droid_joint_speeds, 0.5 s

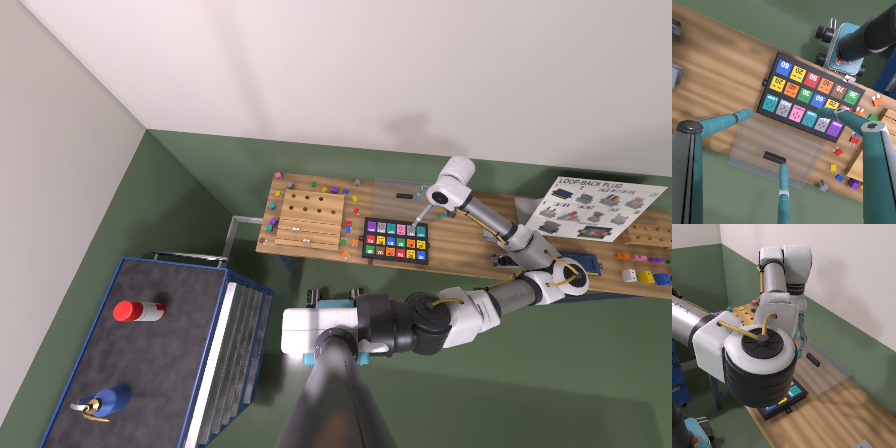R joints 58 78 -56 132 87 -97 -22, 417 -362 231, -1 -1 -100, 27 96 -1, 111, tips 0 -61 200, 54 31 200, -54 31 200. Torso joints 494. Base. Camera 31 -13 1137, 36 0 -93, -1 -100 -1

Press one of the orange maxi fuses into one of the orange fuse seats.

[-0.02, -0.61, -0.28, -0.15, -0.36, -0.04, 0.73, 0.61, 0.000, 0.040, 0.000, -0.033, -0.018, 0.000, 0.033, -0.018, 0.000, 0.001, 0.000, 0.000, 0.000]
